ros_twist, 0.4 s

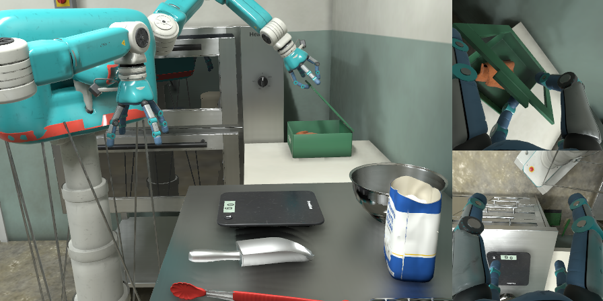R 290 15 220, 0 0 -100, 0 100 0, 126, tips 0 -73 123, 72 0 123, 0 72 123, -72 0 123. L 260 737 251, 39 47 -79, 51 60 62, 32, tips 0 23 123, 94 0 110, 0 -23 123, -95 0 110. Base. Camera 1098 -490 460, -69 66 -29, 70 71 -4

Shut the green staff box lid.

right_twist: {linear: {x: 0.000, y: 0.000, z: 0.000}, angular: {x: 0.00, y: 0.00, z: 0.00}}
right_gripper: {position: 0.126}
right_thumb: {thumb_x: 0.000, thumb_y: 0.000, thumb_z: 0.000}
right_index: {index_x: 0.000, index_y: 0.000, index_z: 0.000}
right_middle: {middle_x: 0.000, middle_y: 0.000, middle_z: 0.000}
right_ring: {ring_x: 0.000, ring_y: 0.000, ring_z: 0.000}
left_twist: {linear: {x: -0.081, y: -0.064, z: -0.149}, angular: {x: -0.04, y: 0.04, z: 0.23}}
left_gripper: {position: 0.032}
left_thumb: {thumb_x: 0.000, thumb_y: 0.000, thumb_z: 0.000}
left_index: {index_x: 0.000, index_y: 0.000, index_z: 0.000}
left_middle: {middle_x: 0.000, middle_y: 0.000, middle_z: 0.000}
left_ring: {ring_x: 0.000, ring_y: 0.000, ring_z: 0.000}
cmd_vel: {linear: {x: 0.000, y: 0.000}, angular: {z: 0.000}}
